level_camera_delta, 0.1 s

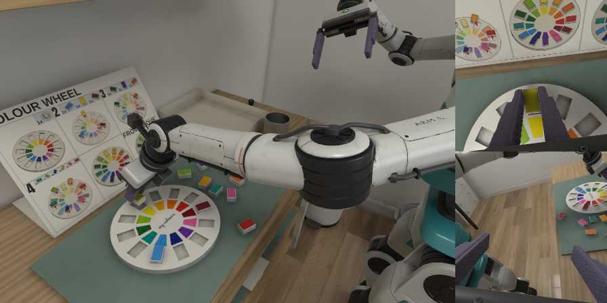R 316 237 782, -26 52 -81, -74 43 51, 128. L -207 510 521, -44 86 27, 53 0 85, 23. Base. Camera 576, 3 58 81, 100 -4 0

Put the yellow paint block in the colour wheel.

R500500500 L500506501500500500477
